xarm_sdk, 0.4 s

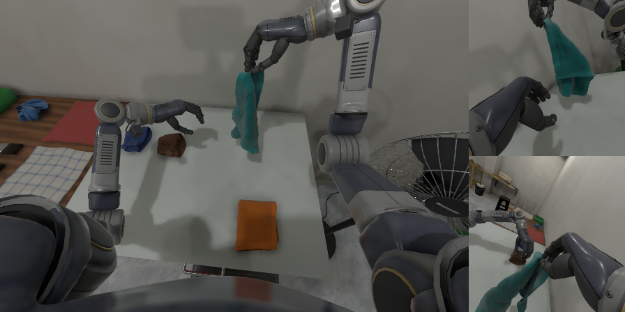R 534 -6 1180, -6 42 -90, 18 90 41, 0, tips 19 44 122, 20 61 126, 4 53 124, -13 52 121, -28 53 110. L 504 177 984, 12 -52 -85, -61 63 -48, 37, tips 15 -21 124, 21 -73 125, 4 -74 125, -13 -75 122, -28 -77 109. Base. Head 5 57. Camera 104 7 1431, 54 5 -84, 9 -100 0
right.set_servo_cartesian([533.7, -5.8, 1179.8, 155.8, -7.5, 171.8])
right.set_gripper_position(0)
right.move_thumb(19.3, 44.0, 121.9)
right.move_index(20.1, 60.6, 125.9)
right.move_middle(4.0, 53.3, 123.8)
right.move_ring(-13.0, 51.9, 121.2)
right.move_little(-27.8, 53.3, 109.5)
left.set_servo_cartesian([504.3, 177.1, 984.0, -150.5, -13.8, -143.8])
left.set_gripper_position(330)
left.move_thumb(15.0, -20.9, 124.4)
left.move_index(21.1, -72.7, 125.4)
left.move_middle(4.4, -73.7, 125.2)
left.move_ring(-12.7, -75.1, 121.8)
left.move_little(-27.9, -76.6, 109.3)
base.move(0.0, 0.0, 0.0)
head.move(4.9, 56.9)

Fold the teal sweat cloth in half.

right.set_servo_cartesian([529.5, -11.3, 1174.6, 155.9, -7.6, 177.8])
right.move_thumb(18.0, 60.6, 114.5)
right.move_index(19.8, 44.2, 119.8)
right.move_middle(4.3, 49.4, 121.8)
right.move_ring(-13.0, 51.8, 121.2)
left.set_servo_cartesian([516.9, 163.4, 992.4, -155.6, -25.5, -144.5])
left.set_gripper_position(354)
left.move_thumb(15.1, -18.8, 124.2)
left.move_index(21.0, -74.4, 125.4)
left.move_middle(4.4, -74.0, 125.2)
left.move_ring(-12.7, -74.9, 121.7)
left.move_little(-27.9, -76.4, 109.3)
